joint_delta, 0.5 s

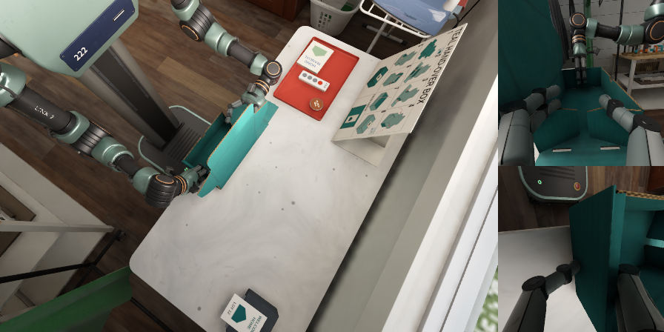R joints 3 0 101 27 -102 -83, 434 -133 32, 1 45 -89, 1 89 45, 5, tips 0 -9 143, 12 13 146, -12 13 146. L joints 6 10 72 95 -92 -20, 435 84 89, 0 -100 -8, -99 2 -13, 57, tips 0 36 145, 12 -38 146, -12 -38 147. Torso joints 702. Base. Camera 710 -184 853, -19 21 -96, 83 56 -4

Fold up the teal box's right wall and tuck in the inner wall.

R500494461488532481495t500510496i500491496m500491497 L504499479494499493504t500504500i500500500m500501500 T499 B500500500
